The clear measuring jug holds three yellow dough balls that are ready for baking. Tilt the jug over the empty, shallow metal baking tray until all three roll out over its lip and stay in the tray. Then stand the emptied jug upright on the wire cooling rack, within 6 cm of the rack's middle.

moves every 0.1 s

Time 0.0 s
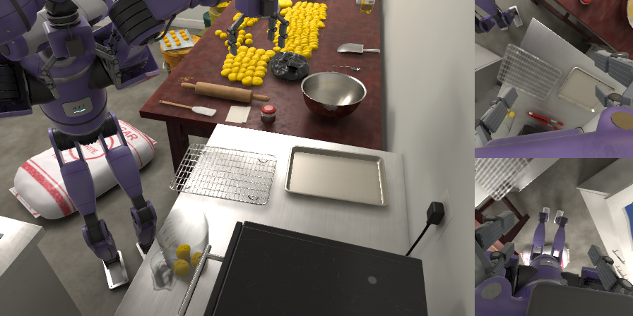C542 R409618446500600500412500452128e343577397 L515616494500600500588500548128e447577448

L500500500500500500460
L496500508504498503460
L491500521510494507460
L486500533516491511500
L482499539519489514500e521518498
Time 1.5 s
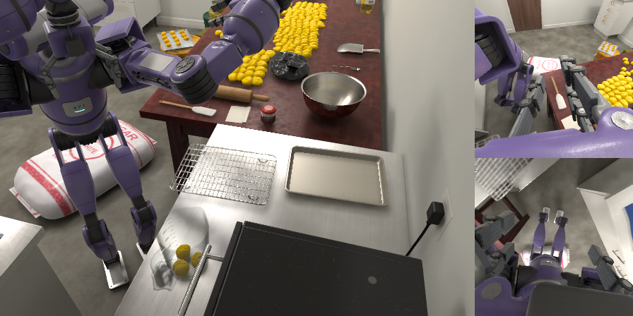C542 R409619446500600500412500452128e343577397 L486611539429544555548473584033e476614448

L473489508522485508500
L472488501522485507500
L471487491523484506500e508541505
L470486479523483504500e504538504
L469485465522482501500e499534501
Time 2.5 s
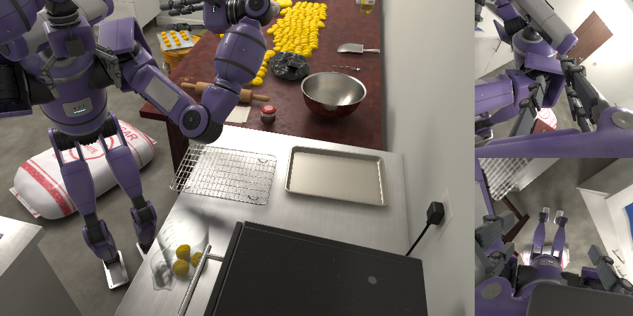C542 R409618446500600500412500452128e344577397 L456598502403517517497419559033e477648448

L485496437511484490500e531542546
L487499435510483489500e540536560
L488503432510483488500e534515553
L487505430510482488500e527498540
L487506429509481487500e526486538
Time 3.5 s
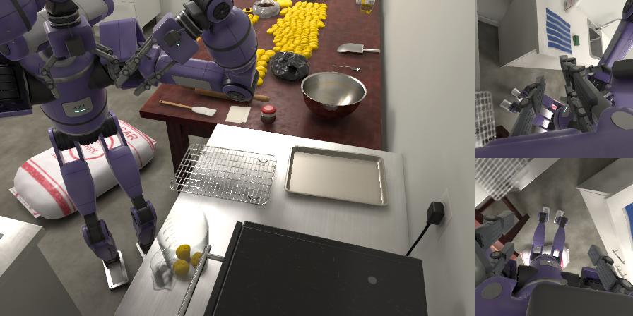C542 R409618446500600500412500452128e344577397 L443606429428564472433426501033e504640489

L495521437506476484500
L495523440505476484500
L495524444504476483500
L495527448503477483500
L495529451502477482500
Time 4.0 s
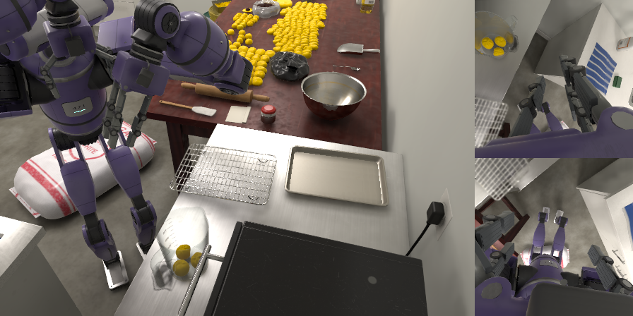C542 R409618446500600500412500452128e344577397 L440621398467584457421451463033e499627476

L496531455501478481500
L497533459500479480500
L497536463498479480500e479487471
L496538467497480479500e478485473
L497540471497482477500e474483471
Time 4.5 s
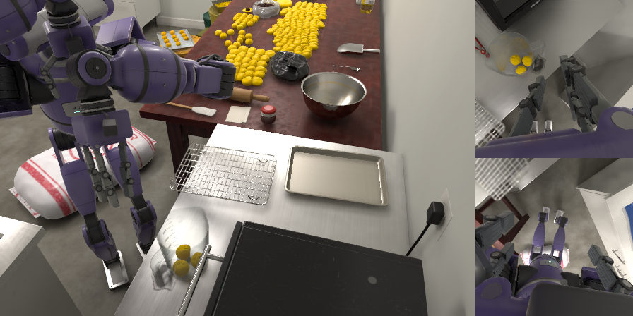C542 R409618446500600500412500452128e344577397 L438641377518587454429479433033e488620459

L497542475497484476500e470482471
L497544478496486476500e465483469
L498542483495489476500e465488471
L498537488495492479500e466492474
L499526493497494485500e472492481
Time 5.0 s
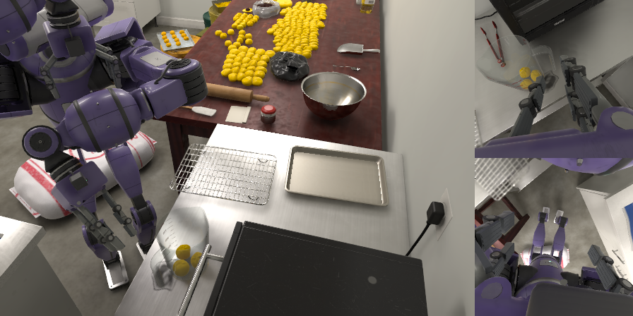C542 R409618446500600500412500452128e344577397 L437664368561567457441501419033e470613444

L500510497498497492500
L500502500
hold
hold
L501506498498500497500e494497497
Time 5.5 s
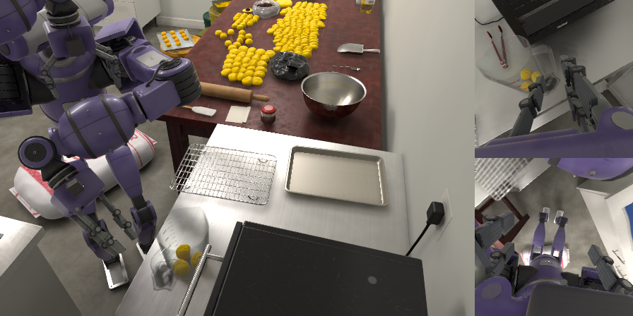C542 R409618446500600500412500452128e343577397 L438666367564563457443503418033e466612441

L503514496495499492500e487495493
L508520492493498488500e482499489
L514522488491498487500e482501489
L522523485493498490500e489507492
L526519483496499494500e498511496
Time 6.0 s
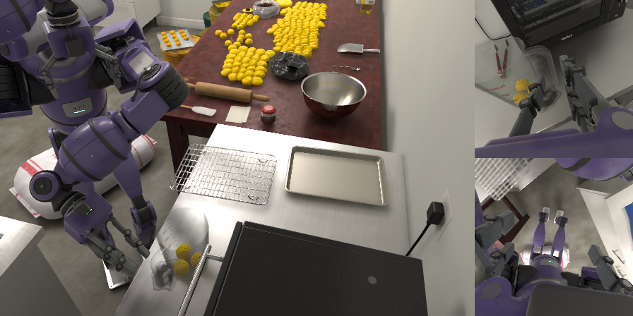C542 R409619446500600500412500452128e344577397 L445677361577544453447503416033e459613436

L525515485498499497500e504510500
L520512488
L516510491
L513506492
L507504496
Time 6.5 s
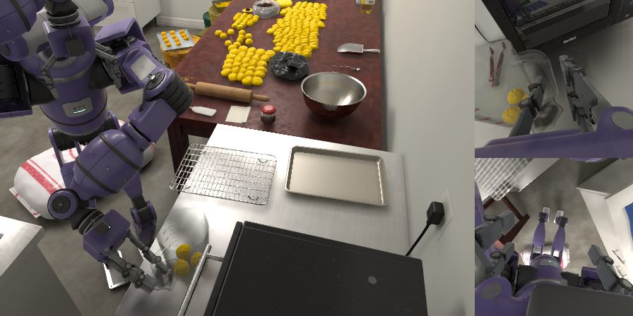C542 R409618446500600500412500452128e343577397 L455682356578542453447503415033e461617436

L502501499
hold
L500500500500501500467
hold
hold
hold
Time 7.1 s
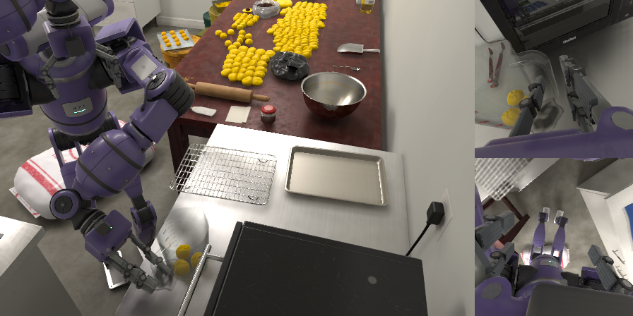C542 R409618446500600500412500452128e344577397 L455682356577542452446503416033e461617437

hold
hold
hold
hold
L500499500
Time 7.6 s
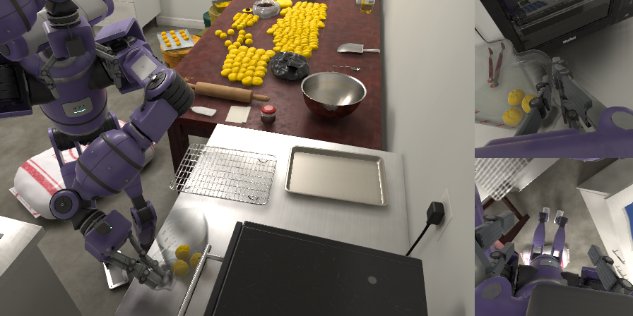C542 R409618446500600500412500452128e344577397 L455682356577542452446503416009e461617437

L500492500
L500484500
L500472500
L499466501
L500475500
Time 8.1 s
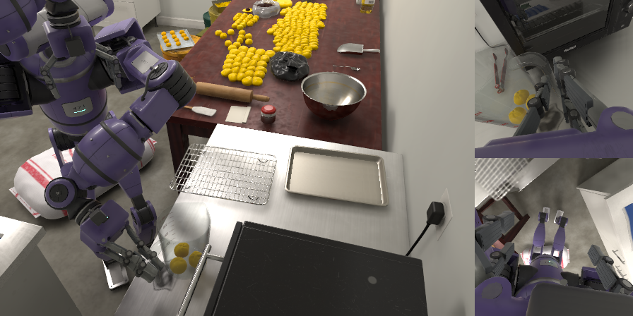C542 R409618446500600500412500452128e344577397 L455672356577542452446502416013e463611439

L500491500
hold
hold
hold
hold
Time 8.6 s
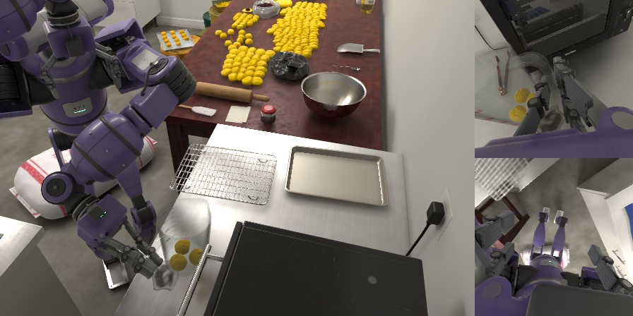C542 R409618446500600500412500452128e344577397 L455670355577542452446503416013e463610439

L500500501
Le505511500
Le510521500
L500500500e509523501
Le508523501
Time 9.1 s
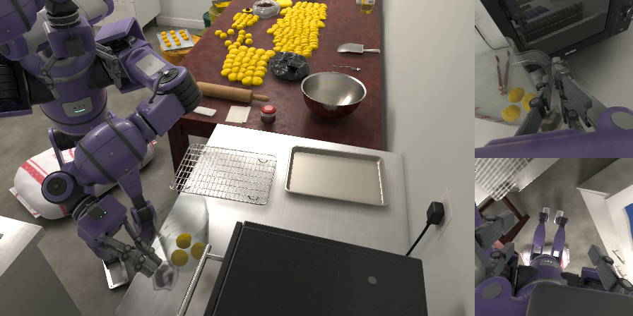C542 R409618446500600500412500452128e343577397 L455670356577542452446503416009e466617440

L501494510498500501500e514515507
L503487523495501504500
L510479533491503506500
L519473537489504508500
L529474534489505509500
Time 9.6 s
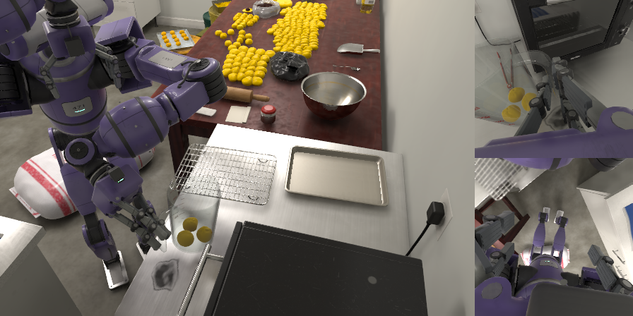C542 R409618446500600500412500452128e343577397 L460660370569543442443484420009e481618452

L538476527490505509500
L546480520491505509500e539490564
L550483515491505508500e533492566
L551486513491505508500e525497563
L551489512492504508500e520498562
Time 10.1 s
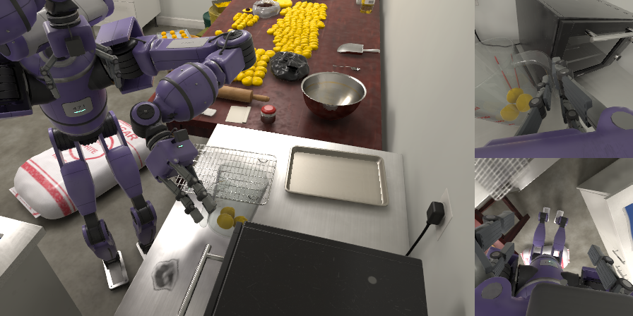C542 R409618446500600500412500452128e343577397 L486651379555542428440460431009e502614487

L552492514493504508500e514499560
L551493516494505507500e509498559
L550494520494505507500e504497557
L548494525494504508500e500496556
L545494530494504508500
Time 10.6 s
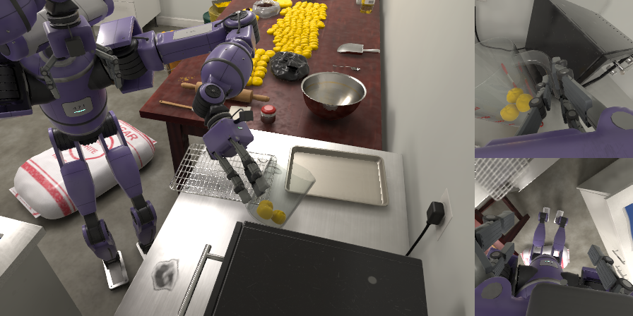C542 R409618446500600500412500452128e343577397 L513648390542540418442442442009e506613519

L541495534493504509500
L538497538492504510500
L536498541492504510500
L532501541492503511500
L528504539493503511500
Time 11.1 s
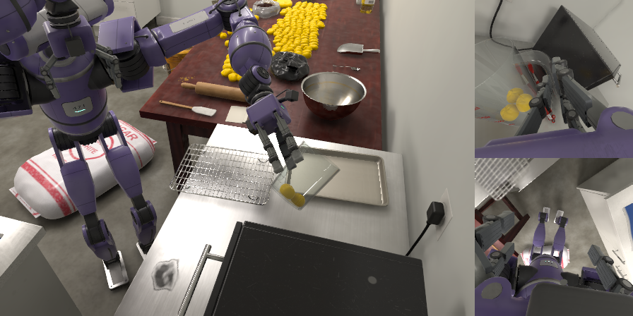C542 R409618446500600500412500452128e343577397 L533647411528534410453423457009e500609546

L522504533494502509500
L516502523495501506500
L510502514497500504500e494488503
L507502510498501504500e495487499
L508502510498501504500e496490500
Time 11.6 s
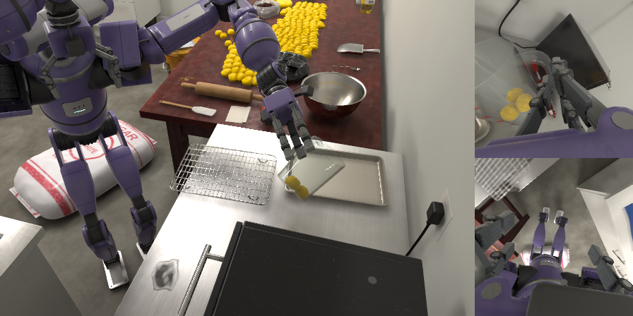C542 R409619446500600500412500452128e344577397 L540649421522529407461415464009e495604552

L507503511497500504500e497494501
L508503512497500504500
L509505513497501505500
L514509515494501509500
L519512517491500513500
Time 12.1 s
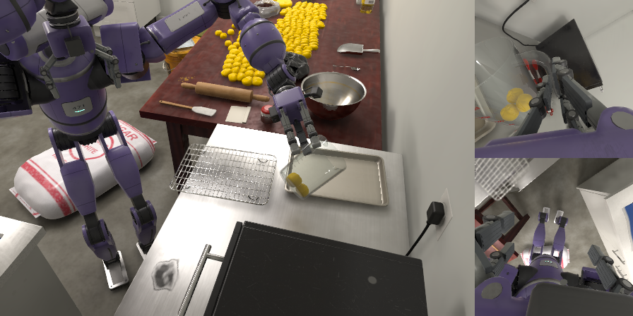C542 R409618446500600500412500452128e343577397 L546653429517523404473408472009e494601552

L521510516491500514500
L520504513491499513500
L516498511492499512500
L514495509493499510500
L513494508494500509500
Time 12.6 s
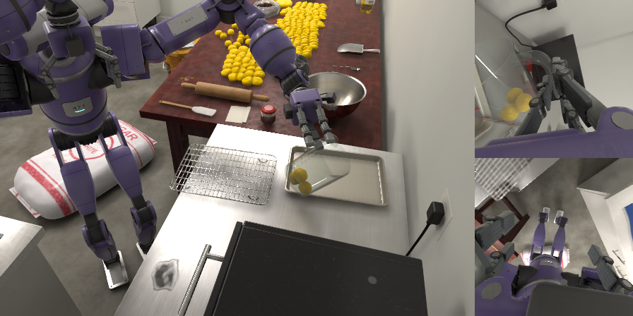C542 R409618446500600500412500452128e343577397 L555653435513512402495401487009e496605550

L511495507495500508500
L508496505495499507500
L506496504495499506500
L505497503496500506500
L505497503496500506500
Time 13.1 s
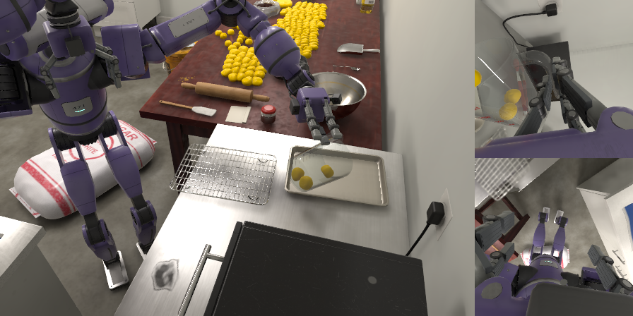C542 R409618446500600500412500452128e343577397 L559651438512506401508400495009e497607549

L504497503496500505500
L504497503496500505500
L505498503497500505500
L505497503497500506500
L505496503496500506500
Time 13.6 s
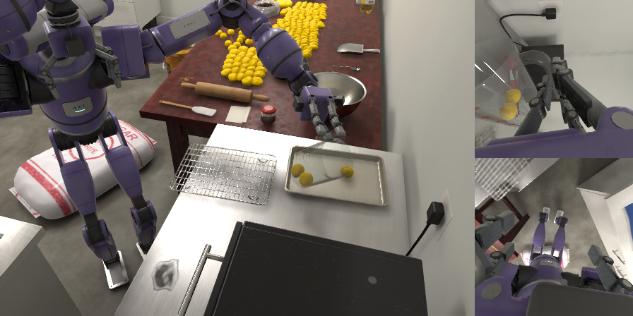C542 R409618446500600500412500452128e343577397 L562650439512500401518402502009e498608548

L505495503496500505500
L505495504496500505500
L506494504496500505500
L506494504497500505500
L506494504497500505500
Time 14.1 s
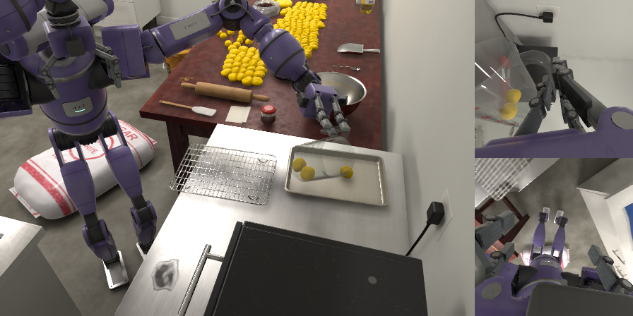C542 R409618446500600500412500452128e343577397 L565647441512495401527404508009e499609547

L504496503
hold
hold
L500499500499500501500
L503499501498500503500
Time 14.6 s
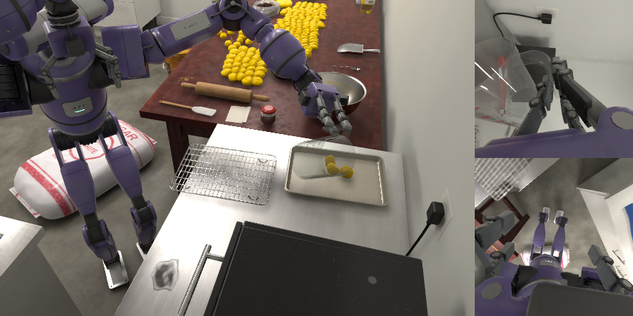C542 R409618446500600500412500452128e343577397 L566647442512494401530405510009e499610547

L506500503498500505500
L507501504497500505500
L507500504497500505500
L507500504497499506500
L507500504497499505500
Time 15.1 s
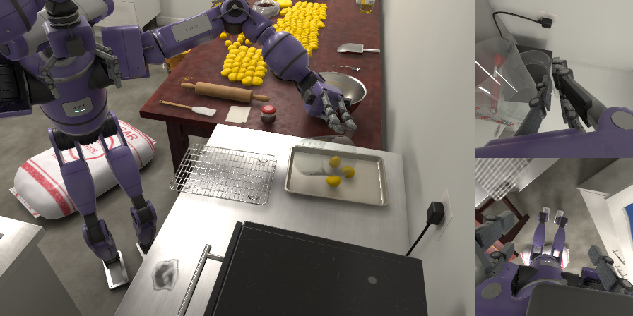C542 R409618446500600500412500452128e343577397 L570647444513490401539409515009e500612546

L507501504496500505500
L507502504496500505500
L507502505497500506500
L507501505497500506500
L507501504496500505500
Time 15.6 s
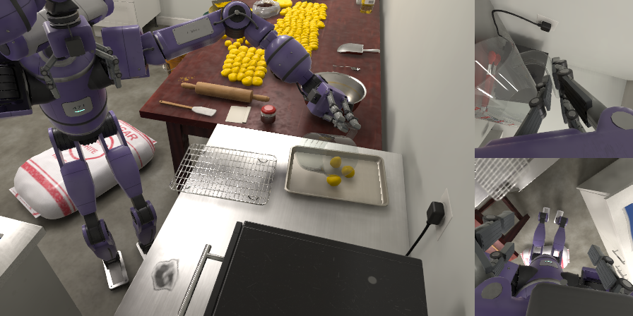C542 R409618446500600500412500452128e343577397 L574648447514485402548414520009e502615545

L506502504496499504500
L504502503498500503500
hold
hold
hold
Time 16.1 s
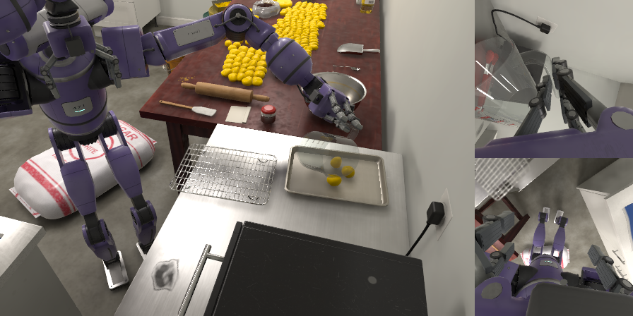C542 R409618446500600500412500452128e343577397 L575649448515483402551417522009e502617544

hold
hold
hold
L492494495503500495500
L484490489506500490500
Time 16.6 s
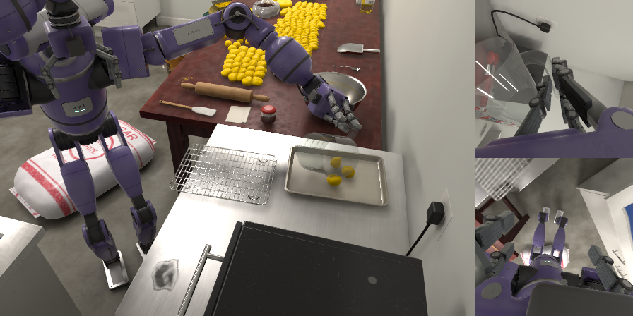C542 R409619446500600500412500452128e343577397 L573647446514486402546413519009e502616544

L478487486508501487500
L474488484509502486500
L473490482510503485500
L471493480509504485500
L469496480509505485500
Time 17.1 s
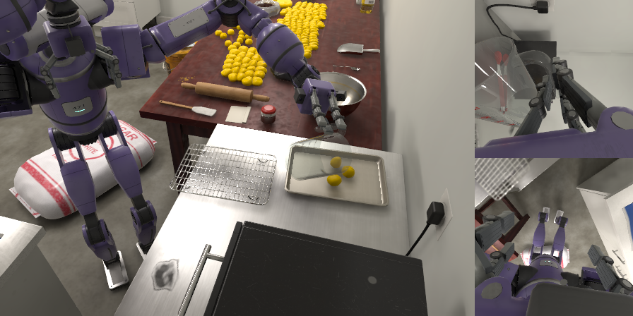C542 R409618446500600500412500452128e344577397 L559642436508500400520402502009e497606548

L468498481508507485500
L467501482507508485500
L465505483507509486500e498498503
L465506485507509486500e498499503
L465505488506510486500
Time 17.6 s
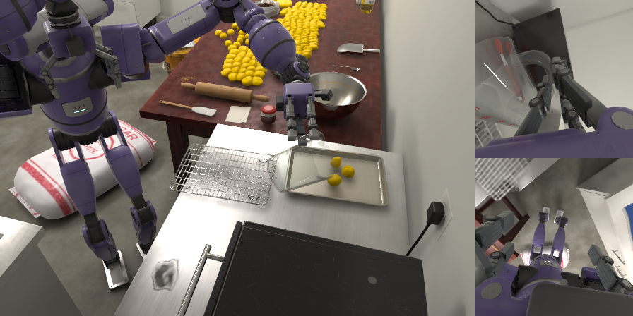C542 R409619446500600500412500452128e344577397 L540644427495514401491401487009e496604550

L464503490505511486500
L464498492504511486500
L464497495504511486500
L465497498503512486500
L466497501502513486500
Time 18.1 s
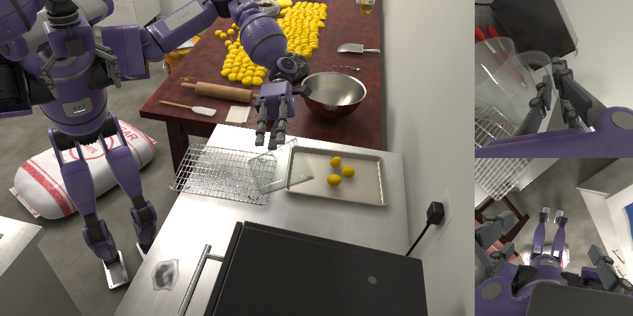C542 R409618446500600500412500452128e344577397 L521643424479524405462409485009e494600551

L466498503502513487500e493484498
L467499505501513487500e491480496
L469500508501513487500e490480496
L470500511500514487500e489480496
L472501513499514487500e488479496
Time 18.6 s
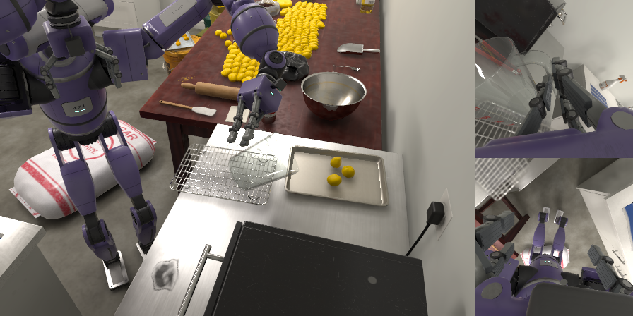C542 R409618446500600500412500452128e344577397 L503644428464533413438422496009e488590549

L473503515498514488500
L475503517498514488500
L477504519498514488500
L479505521497514488500
L481506522496514488500
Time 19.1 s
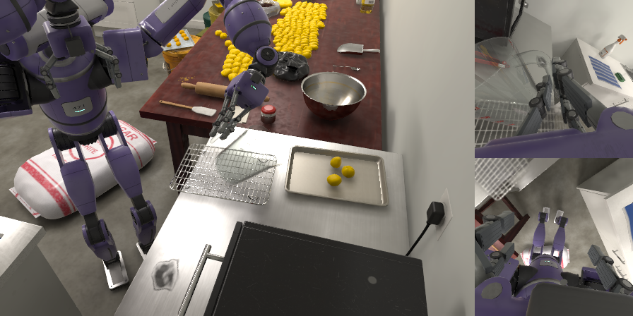C542 R409618446500600500412500452128e344577397 L491646438451538422423438518009e483584551

L482506523495514489500
L484507524495514489500e495499508
L486508524495514489500e495500508
L489509525494514489500e496500507
L490510525493514489500e496499505
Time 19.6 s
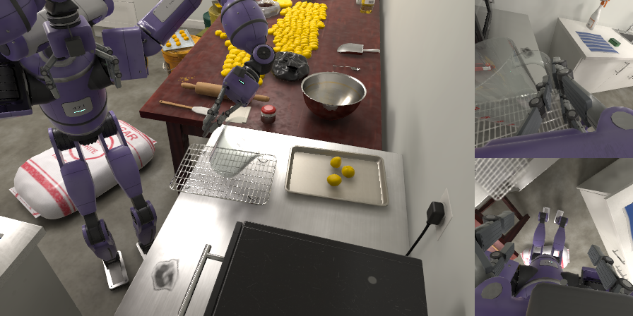C542 R409618446500600500412500452128e344577397 L483650452440542432421458544009e480582555

L492512524492513489500e496496500
L493515523492512489500e497496499
L495517521491512490500e500499499
L497520520490512490500e503500496
L499523518489511490500e505502494
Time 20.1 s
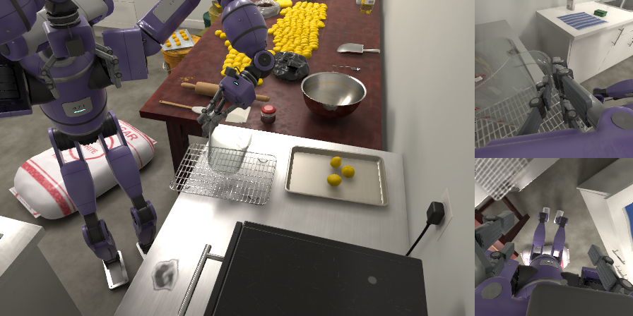C542 R409618446500600500412500452128e344577397 L480660464434543439428483567009e480581554

L499525517489511490500e507503492
L500529516490511490500e510506489
L500530514490510492500e513508487
L500526509494506495500e512508488
L500520504498503498500e509506489
